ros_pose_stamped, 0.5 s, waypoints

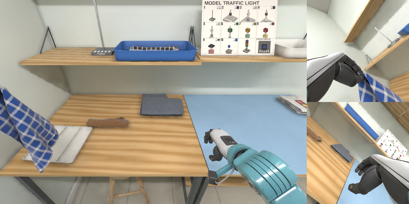R 461 -199 979, 36 0 -93, 93 0 36, 40, tips 15 20 125, 21 74 125, 4 74 125. L 486 439 1209, 67 28 -69, -63 -27 -72, 0, tips 16 -41 123, 21 -55 125, 4 -56 124. Base. Head 0 34. Camera 154 0 1389, 83 0 -56, 0 -100 0
right_pose: {position: {x: 0.4614, y: -0.1992, z: 0.9793}, orientation: {x: 0.695, y: 0.696, z: 0.130, w: 0.127}}
right_gripper: {position: 0.0397}
right_thumb: {thumb_x: 0.0155, thumb_y: 0.0196, thumb_z: 0.1248}
right_index: {index_x: 0.0213, index_y: 0.0741, index_z: 0.1253}
right_middle: {middle_x: 0.0041, middle_y: 0.0743, middle_z: 0.1251}
left_pose: {position: {x: 0.4855, y: 0.4394, z: 1.2088}, orientation: {x: -0.767, y: 0.506, z: -0.220, w: 0.327}}
left_gripper: {position: 0.0000}
left_thumb: {thumb_x: 0.0159, thumb_y: -0.0407, thumb_z: 0.1232}
left_index: {index_x: 0.0213, index_y: -0.0545, index_z: 0.1250}
left_middle: {middle_x: 0.0044, middle_y: -0.0560, middle_z: 0.1241}
base: {forward: 0.0000, left: 0.0000, turn_left: 0.000}
head: {pan: 0.001, tilt: 0.600}

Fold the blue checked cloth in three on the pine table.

right_pose: {position: {x: 0.4623, y: -0.1994, z: 1.0131}, orientation: {x: 0.695, y: 0.696, z: 0.128, w: 0.127}}
right_gripper: {position: 0.0395}
right_thumb: {thumb_x: 0.0156, thumb_y: 0.0196, thumb_z: 0.1248}
right_index: {index_x: 0.0213, index_y: 0.0745, index_z: 0.1250}
right_middle: {middle_x: 0.0041, middle_y: 0.0739, middle_z: 0.1249}
left_pose: {position: {x: 0.4877, y: 0.4396, z: 1.2432}, orientation: {x: -0.768, y: 0.507, z: -0.217, w: 0.326}}
left_thumb: {thumb_x: 0.0163, thumb_y: -0.0471, thumb_z: 0.1210}
left_index: {index_x: 0.0205, index_y: -0.0490, index_z: 0.1228}
left_middle: {middle_x: 0.0045, middle_y: -0.0556, middle_z: 0.1242}
base: {forward: 0.0003, left: 0.0000, turn_left: 0.000}
head: {pan: 0.003, tilt: 0.600}
